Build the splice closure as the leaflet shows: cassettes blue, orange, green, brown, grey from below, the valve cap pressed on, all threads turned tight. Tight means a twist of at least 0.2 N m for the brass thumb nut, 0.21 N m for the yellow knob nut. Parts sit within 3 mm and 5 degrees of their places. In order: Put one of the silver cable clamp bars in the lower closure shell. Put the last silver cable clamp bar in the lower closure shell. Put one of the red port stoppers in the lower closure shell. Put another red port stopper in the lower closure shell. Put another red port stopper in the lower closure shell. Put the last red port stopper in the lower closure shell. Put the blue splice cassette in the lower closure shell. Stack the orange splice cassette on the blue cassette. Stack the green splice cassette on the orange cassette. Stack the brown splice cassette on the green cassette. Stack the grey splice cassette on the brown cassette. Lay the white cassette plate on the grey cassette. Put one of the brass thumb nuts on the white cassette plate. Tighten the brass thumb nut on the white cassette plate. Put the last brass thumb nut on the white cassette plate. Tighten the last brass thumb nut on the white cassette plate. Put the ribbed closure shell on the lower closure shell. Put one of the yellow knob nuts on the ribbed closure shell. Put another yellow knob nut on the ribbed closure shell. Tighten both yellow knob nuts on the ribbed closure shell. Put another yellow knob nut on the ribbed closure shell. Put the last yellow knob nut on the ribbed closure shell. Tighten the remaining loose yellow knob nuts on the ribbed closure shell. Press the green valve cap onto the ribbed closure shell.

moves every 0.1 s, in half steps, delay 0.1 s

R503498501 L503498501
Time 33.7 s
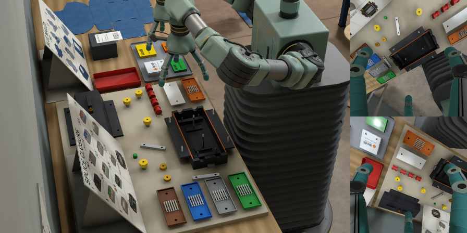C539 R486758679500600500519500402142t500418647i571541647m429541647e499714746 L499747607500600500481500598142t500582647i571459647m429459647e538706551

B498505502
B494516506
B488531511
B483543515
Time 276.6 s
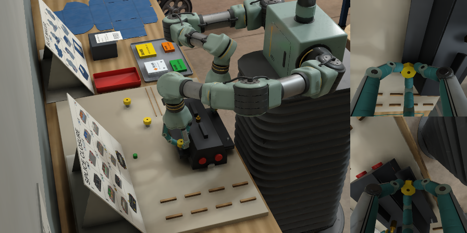C539 R529801635489599497556503417024t500481647i516510645m480508647e496756693 L498801585511599503566491575023t500520646i517491645m483491646e547725543

R502500499493574498500
hold
hold
R501500502i493496498m511495495 L499498504i490506496m513502494
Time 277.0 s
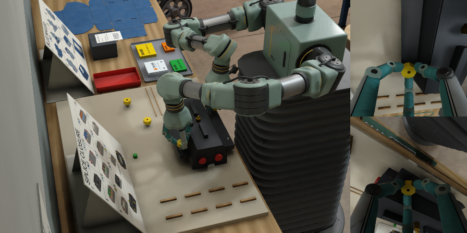C539 R529801635489599497528500404024t500481647i516510645m480508647e497759692 L498801585511599503568490572023t500520646i518491645m484491646e547725543

hold
Rt500505498i497498499m506497498 Lt500495498i495504498m507501497
Rt500501500i499500500m501499500 Lt500499500i500501500m501500500
Rt500498500i501501500m499500500 Lt500502500i501500500m499500500
Rt500497500i502501500m498501500 Lt500503500i502499500m498499500
Rt500496500i503502500m497502500 Lt500503500i503499500m498498500
R501498502498502501500t500496500i503502500m496502500
Rm498501500 Li501500500
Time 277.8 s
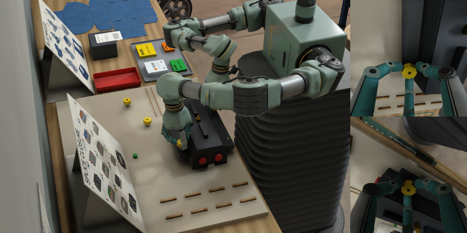C539 R529802634489599497527500404032t500476647i519512646m477510647e497759692 L498802585511599503568490573031t500524647i521489645m480489646e547725544

Rt500498500m499501500 Li499500500
L503496501
Ri501500500m501502499
R503494501503478501500 L501494502498480501500
R505488503507434502500i502500501 L501488502493438498500t500501500i501499501m499499500
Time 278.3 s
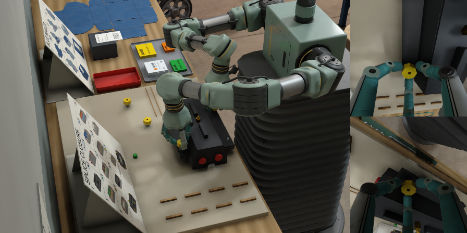C539 R529801635489599497527500404035t500474647i521513646m477512647e497759692 L498801585511599503568490573031t500524647i520489645m480489646e547725544

R505484503512392505500e495458506 L500482500489398497500i502498501m498499500
R505484503516368504500 L500482500486376496500
R503486503516362504500 L501486502484370496500t500501500
R503492501516362504500 L501494502484370496500i501499501m499499501
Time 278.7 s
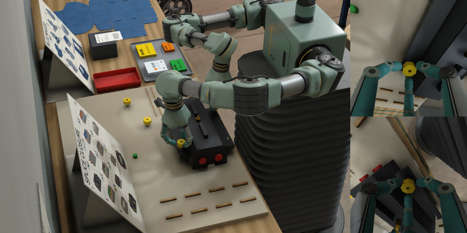C539 R529799635489599497573506432036t500474647i522513647m477513646e496753692 L497799585511599503524494597033t500525647i521488646m479488646e547724543

R503496501514362504500 L501496502484370496500
R503496501514362504500 L503496501487370498500
R501496504514362504500 L503498501487370498500
R501496502516362504500 L503498501486370496500
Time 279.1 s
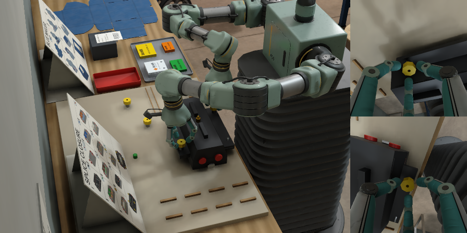C539 R529799635489599497599511511036t500474647i522513647m477513646e496743693 L497799585511599503446503584036t500526647i522487647m477487647e547725543

R503498501516362505500 L503498503484370496500
R503498501516362505500e505458503 L501496504484370496500e495504506
R503498501514362504500 L503498503484370496500
R501498504516362504500 L503498501486370496500
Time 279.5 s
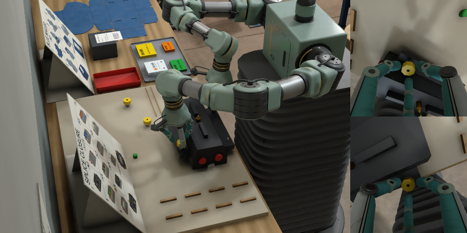C539 R529799635489599498546508588036t500474647i522513647m477513646e497732693 L497799585511599503401510509036t500526647i522487647m477487647e547726543

R501496502516362504500 L503496501486370496500
R501496502516362504500 L501496502487370498500
R503498501516362504500 L501496502485370498500
R503498501514362504500 L503498501486370496500
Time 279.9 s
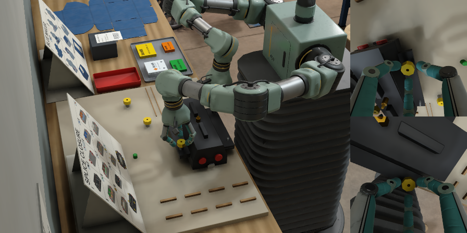C539 R529799635489599498473499596036t500474647i522513647m477513646e499725693 L497799585511599503419510442036t500526647i522487647m477487647e547728542

R503498501514362504500 L503500501486372496500
R501498502516362504500 L503500503486370496500
R501502502516362504500t500506500i495497500m504498501 L503500503486370496500t500494500i495503500m506503500
R499506503516362504500 L503504503486370496500
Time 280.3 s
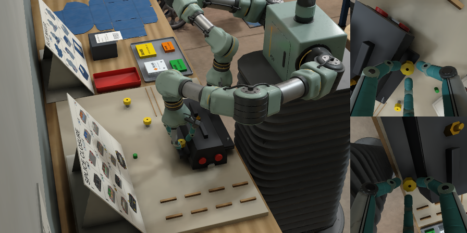C539 R529799635489599497410491543036t500474647i522513647m477513646e501718692 L497799585511599503486504401036t500526647i522487647m477487647e547730542

R501510502516362504500i495497499m504498500 L505510503486370496500t500494500i495503500
R499510503516360504500t500501499i498499499 L503512503484370496500t500496499i495503498m505503498
R501510502511404503500t500504498i494496497m505497497 L503512503489410497500t500494497i491504496m507504496
R499506503500494500500t500506497i491495496m508496496 L503506501498496501500t500493497i490504496m508506496
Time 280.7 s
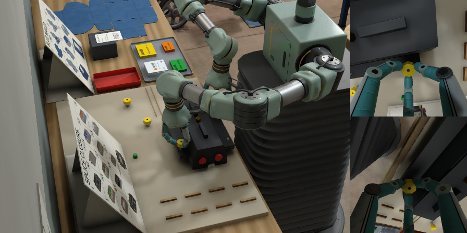C539 R529801635489599497414489450027t500480647i518511647m481510647e503712691 L498801585511599503569494428025t500521647i519490647m483489647e546735541

R501502502491578497500t500507497i491494495m509496495 L503504501509574501500t500494497
R501500502486624496500t500508497i490494495m510496496 L503502501514618504500t500492497i489505496m509506496
R501500502484636496500i488493495m510495496 L503502501514630504500t500491496i489507495m511506495
R501500502484638496500t500508497i487493494 L503502501514634504500i489508494m512506494
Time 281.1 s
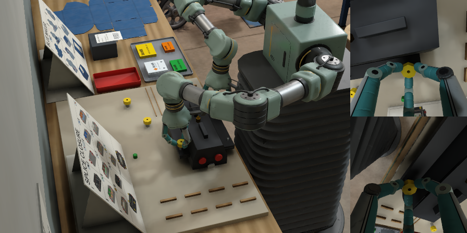C539 R529801635489599497401489489024t500481646i518510646m483510645e501717692 L498801586511599503536499407024t500520646i517489647m483491646e547733541

R501500502484638496500i486494494 L503502501514634504500t500491496
R501500502484638496500 L502502499513634502500i489509494
R501500502484638496500 L502502499514634504500
R501500502484636496500e486552509 L503502501514634504500
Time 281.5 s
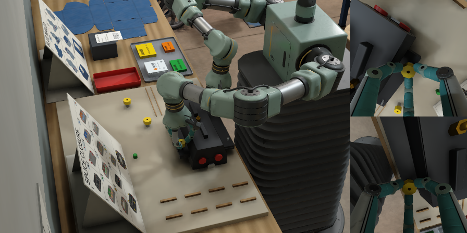C539 R529801634489599497420493560023t500481646i519509646m484509645e500722692 L498801586510599503466506406023t500519646i517489646m483490646e547731541

R501500502484638496500 L503502501514634504500
R501500504484638496500t500510496m507495497 L503502501513634502500
R501500504484638496500 L500502500513634502500i489510494m514507494
R501500504484638496500 L500502500515634502500
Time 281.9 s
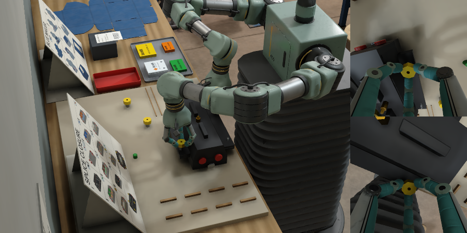C539 R529801634489599497492502600023t500480646i518509646m483509645e498730693 L498801586510599502409510460023t500519645i516488646m482490647e547729542

R501500504484638496500 L502502499516632504500
R501500504484638496500 L503502501516632504500t500493498i491512494m515507492
R501500504484636496500t500511495i487496494m508498498 L503502501514634504500
R503500503486636496500 L501502502514634504500
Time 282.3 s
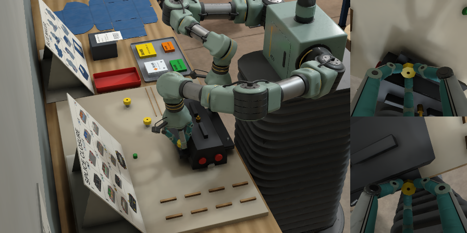C539 R529802634489599497577510564023t500480647i517509646m482507645e496741694 L498801586511599503413508548023t500519645i516488646m482490647e547727543

R503500503486636496500 L500502500514634504500
R503500503484638496500e503562495 L500502500515634502500
R503500503484638496500i489496496m510498497 L501502502515634502500i493510496
R503500501484638496500 L501502502513634502500
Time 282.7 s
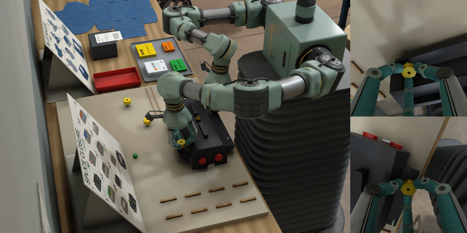C539 R529802634489599497599511495023t500480647i516509645m481508646e496748694 L498801585510599503466501594023t500520646i515489645m482490647e547726543

R503500501484636496500 L501502502514632504500
R503500501485636498500 L501502502514634504500
R503500501489616497500 L501502502513614502500
R503500501493572498500i490494496m512497495 L501502504509572501500
